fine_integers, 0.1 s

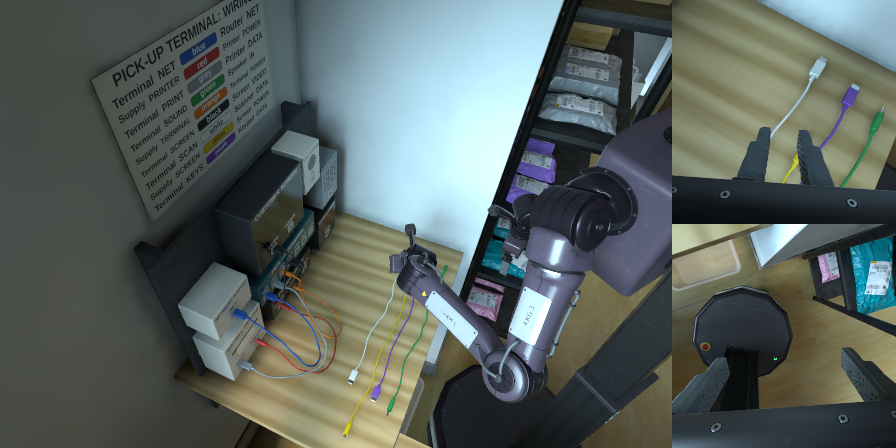R 263 -20 110, 2 -17 -99, 35 -92 16, 110. L 404 255 84, 49 -27 -83, -50 -87 0, 26. Base. Camera -182 835 1110, 59 -35 -73, -51 -86 0
26252,-2039,10964,29249,5370,-133,11000,40372,25461,8385,27753,-7374,8537,2586,0,0,0

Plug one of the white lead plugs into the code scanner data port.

26283,-2028,10944,29252,5370,-144,11000,43297,21668,6888,26856,-9049,8384,2586,7,3,-5
